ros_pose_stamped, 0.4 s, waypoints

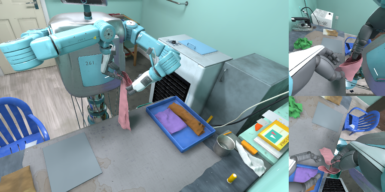R 349 32 378, 23 66 -71, -37 -62 -69, 0, tips 12 41 125, 23 47 125, 2 50 126. L 399 72 352, -77 5 -64, -31 85 43, 36, tips 15 -22 124, 21 -72 125, 4 -72 125. Base. Camera 945 -253 814, -62 46 -64, 53 84 9
right_pose: {position: {x: 0.3490, y: 0.0321, z: 0.3776}, orientation: {x: -0.900, y: 0.219, z: -0.035, w: 0.376}}
right_gripper: {position: 0.0000}
right_thumb: {thumb_x: 0.0120, thumb_y: 0.0406, thumb_z: 0.1246}
right_index: {index_x: 0.0228, index_y: 0.0473, index_z: 0.1247}
right_middle: {middle_x: 0.0015, middle_y: 0.0496, middle_z: 0.1265}
left_pose: {position: {x: 0.3985, y: 0.0725, z: 0.3522}, orientation: {x: 0.238, y: -0.874, z: -0.135, w: 0.402}}
left_gripper: {position: 0.0357}
left_thumb: {thumb_x: 0.0148, thumb_y: -0.0216, thumb_z: 0.1239}
left_index: {index_x: 0.0212, index_y: -0.0723, index_z: 0.1250}
left_middle: {middle_x: 0.0043, middle_y: -0.0724, middle_z: 0.1254}
base: {forward: 0.0000, left: 0.0000, turn_left: 0.000}

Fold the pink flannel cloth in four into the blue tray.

right_pose: {position: {x: 0.3489, y: 0.0322, z: 0.3776}, orientation: {x: -0.900, y: 0.219, z: -0.035, w: 0.376}}
right_thumb: {thumb_x: 0.0175, thumb_y: 0.0653, thumb_z: 0.1139}
right_index: {index_x: 0.0186, index_y: 0.0325, index_z: 0.1177}
right_middle: {middle_x: 0.0048, middle_y: 0.0387, middle_z: 0.1207}
left_pose: {position: {x: 0.3851, y: 0.0786, z: 0.3550}, orientation: {x: 0.238, y: -0.873, z: -0.135, w: 0.403}}
left_gripper: {position: 0.0356}
left_thumb: {thumb_x: 0.0147, thumb_y: -0.0215, thumb_z: 0.1239}
left_index: {index_x: 0.0212, index_y: -0.0727, index_z: 0.1250}
left_middle: {middle_x: 0.0042, middle_y: -0.0724, middle_z: 0.1246}
